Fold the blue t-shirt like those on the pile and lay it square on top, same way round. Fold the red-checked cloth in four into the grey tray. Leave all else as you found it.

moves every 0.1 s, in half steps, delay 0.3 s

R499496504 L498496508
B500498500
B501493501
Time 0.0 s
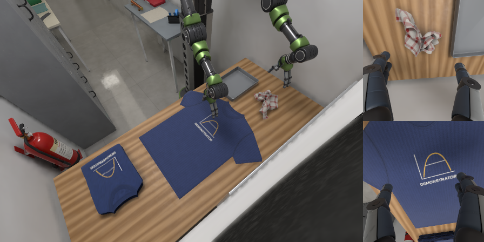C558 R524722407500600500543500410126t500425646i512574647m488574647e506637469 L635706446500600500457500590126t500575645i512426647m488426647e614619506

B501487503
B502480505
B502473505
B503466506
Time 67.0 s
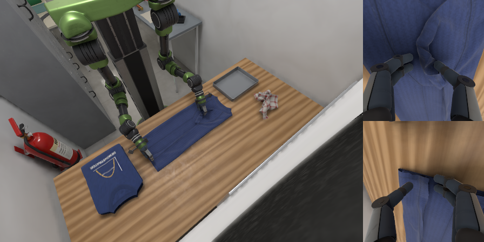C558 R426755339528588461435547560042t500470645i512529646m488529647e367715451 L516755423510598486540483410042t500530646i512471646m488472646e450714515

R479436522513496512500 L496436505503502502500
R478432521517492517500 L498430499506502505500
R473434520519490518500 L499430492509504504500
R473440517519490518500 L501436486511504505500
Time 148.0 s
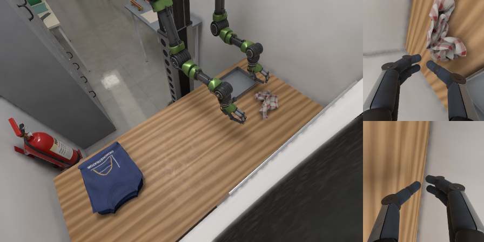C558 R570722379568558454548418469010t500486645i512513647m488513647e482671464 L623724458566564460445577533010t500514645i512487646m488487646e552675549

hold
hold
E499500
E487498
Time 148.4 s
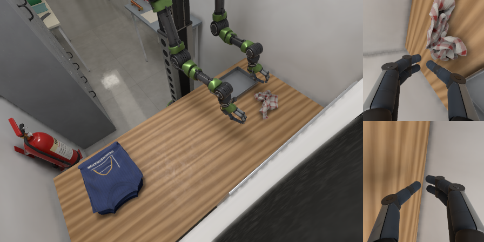C558 R569722379568557455548418468010t500486645i512513647m488513647e483671464 L623723458566564461445577533010t500514645i512487646m488487646e552675549

E463493
E437488
E425485
E435487
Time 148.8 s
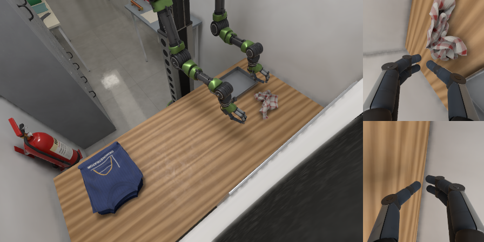C558 R570722379568557455548418469010t500486645i512513647m488513647e483671464 L623723458566564461445577533010t500514645i512487646m488487646e552675549

hold
hold
hold
hold
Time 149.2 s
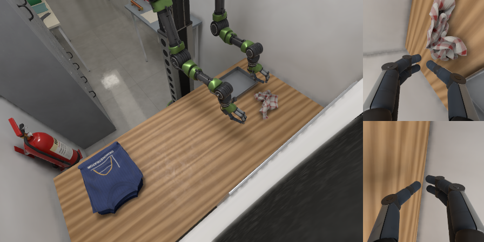C558 R570722379568557455548418468010t500486645i512513647m488513647e483671464 L623723458566564461445577533010t500514645i512487646m488487646e552675549

hold
hold
hold
R498496496501506498500t500492500i500508500m500507500 L498496499497496500500t500508500i500492500m500492500
R499492489504514495500t500489500i500511500m500511500 L501494496496490502500t500510500i500489500m500490500
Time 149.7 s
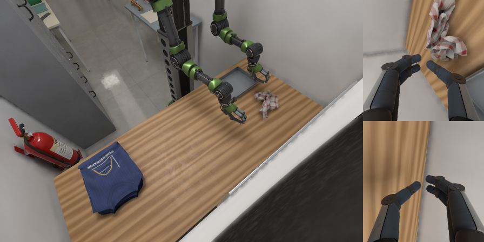C558 R570722379568557455548418468010t500486645i512513647m488513647e483671464 L623723458566564461445577533010t500514645i512487646m488487646e552675549

R500490484505520494500 L501492493493486502500i500491500
R501488480506522492500 L501490490492484504500
R500488479508524491500m500502500 L501490490489482504500
R498488477508526491500 L499490489489480504500
R498488477509530489500 L498490490489478504500
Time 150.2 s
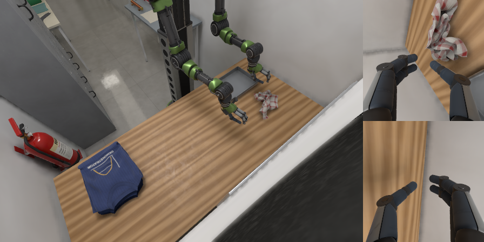C558 R570721378566557452545418464028t500477645i512522647m488521647e483671463 L623723457567564462443577529027t500523645i512478647m488479646e552675548

R497486476509532489500 L498488490489478507500
R497486476509532489500 L498488490489476507500
R495486475511532491500 L498488487488476505500
R495488475512534489500 L496488486486474507500
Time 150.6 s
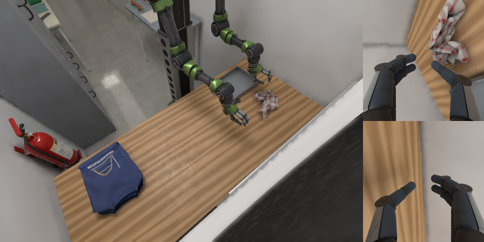C558 R570720374562556445535418455031t500475645i512524647m488523647e484670462 L624721455570563466439577518030t500524645i512477647m488477646e553675547

R495488475513536488500 L495488488486474507500
R494488476513538488500 L492488488487474510500
R492486475513538488500 L492490488487472510500
R491488477514540486500 L490488487487472510500
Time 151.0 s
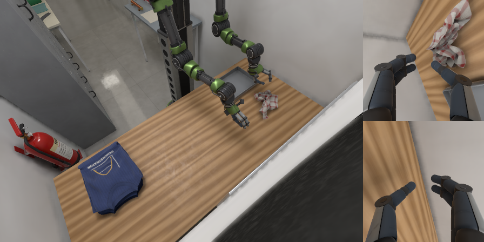C558 R569718369554556437520419445031t500475645i512524647m488523647e486669460 L623720453572564472435576504030t500524645i512477647m488477646e554675545

R491488479516540487500 L489490485485470511500
R490490481516540487500 L486490486487470512500
R491488482517540486500 L486490486486470514500
R490490484519542487500 L483490486486470514500
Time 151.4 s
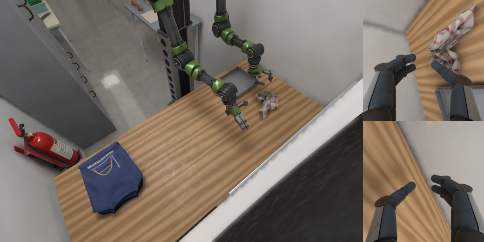C558 R568716365544558431502423436031t500475645i512524647m488523647e487668458 L622718451572566478431572488030t500524645i512477647m488477646e555674542

R489490485519542487500 L482490485486470514500
R489492488519542487500 L480490483487470515500
R491492489520542486500 L477490483487468515500
R491492492522542487500 L476490482486468517500
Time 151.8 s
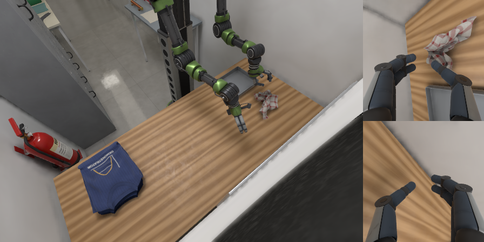C558 R566715361532562428480430431031t500475645i512524647m488523647e489666455 L620717449570569485430565471030t500524645i512477647m488477646e555674540

R492492494522542487500 L474490481486468517500
R493492496522542487500 L471492481487470518500
R493494499522542487500 L470492483487470518500
R493492502522542487500 L469492481488470521500
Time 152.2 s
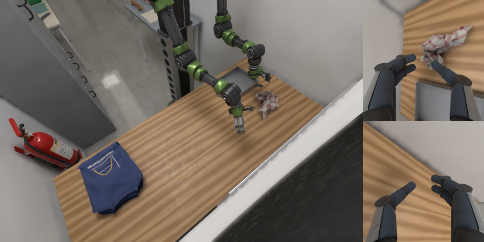C558 R564714359519568430459441431031t500475645i512524647m488523647e491665453 L617716446566575492431556453030t500524645i512477647m488477646e556673537

R495492503523542488500 L469490481488470521500
R496492505524542487500 L467490480488470521500
R496492507524540487500 L464492480488470521500
R498492509524540487500 L463490479488472521500
